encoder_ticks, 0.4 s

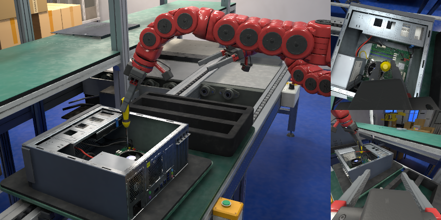R joints 31 11 -1 25 63 -30 -44, 702 -183 1127, 70 64 -32, 67 -74 -4, 80. L joints -21 31 13 2 -5 -25 9, 826 190 1083, 40 11 -91, 27 -96 -1, 23. Torso joints 782. Camera 238 1120 1518, 40 -83 -38, -90 -43 -1
2399,2172,2032,2330,2760,1703,1551,80,1810,2400,2201,2071,1987,1759,2154,23,782

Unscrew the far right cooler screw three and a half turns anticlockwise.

2398,2172,2032,2329,2759,1703,1551,80,1848,2397,2139,2068,1852,1752,2536,0,781
